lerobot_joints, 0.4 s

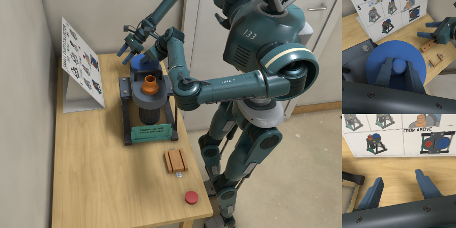R joints 89 75 -136 89 58 1 -147, 491 -457 127, 68 18 -72, 25 -97 0, 63. L joints 76 -5 -89 94 -136 69 59, 413 -218 290, 44 -48 -76, -71 -70 3, 26. Torso joints 494. Base. Camera 598 860 1084, -20 -67 -72, -97 22 6
{"right_j1.pos": 89.4, "right_j2.pos": 74.6, "right_j3.pos": -136.1, "right_j4.pos": 88.8, "right_j5.pos": 57.9, "right_j6.pos": 1.2, "right_j7.pos": -147.3, "right_grip.pos": 58, "left_j1.pos": 76.3, "left_j2.pos": -5.4, "left_j3.pos": -89.0, "left_j4.pos": 93.9, "left_j5.pos": -136.2, "left_j6.pos": 68.9, "left_j7.pos": 59.3, "left_grip.pos": 24, "t1.pos": 494.1, "forward.pos": 0.0, "left.pos": 0.0, "turn_left.pos": 0.0}

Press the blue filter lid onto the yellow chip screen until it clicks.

{"right_j1.pos": 89.6, "right_j2.pos": 74.5, "right_j3.pos": -136.4, "right_j4.pos": 88.8, "right_j5.pos": 57.9, "right_j6.pos": 1.3, "right_j7.pos": -147.2, "right_grip.pos": 58, "left_j1.pos": 76.2, "left_j2.pos": -5.8, "left_j3.pos": -89.8, "left_j4.pos": 93.7, "left_j5.pos": -137.3, "left_j6.pos": 69.2, "left_j7.pos": 59.6, "left_grip.pos": 1, "t1.pos": 493.8, "forward.pos": 0.0, "left.pos": 0.1, "turn_left.pos": 0.0}
